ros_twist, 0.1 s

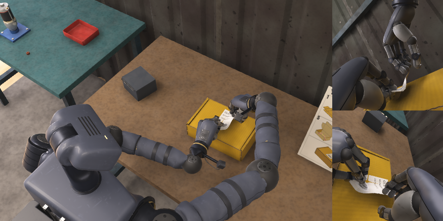R 689 -98 129, 3 6 -100, 37 93 7, 24, tips 15 28 124, 21 66 126, 4 67 126, -13 67 122, -28 69 109. L 634 -49 108, 82 7 -56, -55 -17 -82, 0, tips 15 -40 122, 23 -47 124, 6 -47 123, -10 -42 57, -22 -41 52. Base. Camera -195 -533 1370, 47 43 -77, 58 -81 -9

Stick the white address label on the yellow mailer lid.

right_twist: {linear: {x: 0.000, y: 0.000, z: 0.000}, angular: {x: 0.00, y: 0.00, z: 0.00}}
right_gripper: {position: 0.024}
right_thumb: {thumb_x: 0.000, thumb_y: 0.000, thumb_z: 0.000}
right_index: {index_x: 0.000, index_y: 0.000, index_z: 0.000}
right_middle: {middle_x: 0.000, middle_y: 0.000, middle_z: 0.000}
right_ring: {ring_x: 0.000, ring_y: 0.000, ring_z: 0.000}
right_little: {little_x: 0.000, little_y: 0.000, little_z: 0.000}
left_twist: {linear: {x: -0.012, y: -0.006, z: -0.002}, angular: {x: -0.01, y: -0.02, z: 0.66}}
left_gripper: {position: 0.000}
left_thumb: {thumb_x: 0.000, thumb_y: 0.000, thumb_z: 0.000}
left_index: {index_x: 0.000, index_y: 0.000, index_z: 0.000}
left_middle: {middle_x: 0.000, middle_y: 0.000, middle_z: 0.000}
left_ring: {ring_x: 0.000, ring_y: 0.000, ring_z: 0.000}
left_little: {little_x: -0.003, little_y: -0.009, little_z: -0.007}
cmd_vel: {linear: {x: 0.000, y: 0.000}, angular: {z: 0.00}}
